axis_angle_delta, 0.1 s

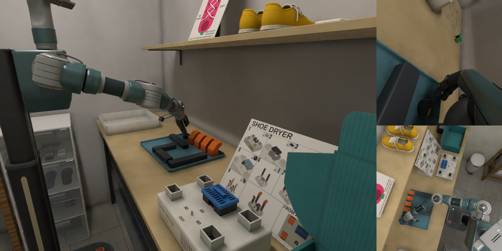R 696 135 47, 39 -12 -91, 29 96 0, 43, tips 15 18 124, 23 76 125, 6 76 125, -10 40 66, -21 39 60. Base. Camera 93 -1032 497, 45 84 -30, 88 -48 -1

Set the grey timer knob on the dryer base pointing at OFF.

position: 0.0 0.0 -1.5; rotation: -0.05 -0.42 0.91 0.3; gripper: 4.3; thumb: 0.0 0.0 0.0; index: 0.0 -0.1 0.0; middle: 0.0 -0.1 0.0; ring: -0.1 0.0 0.0; little: 0.0 0.0 0.0
base: 0.0 0.0 0.0
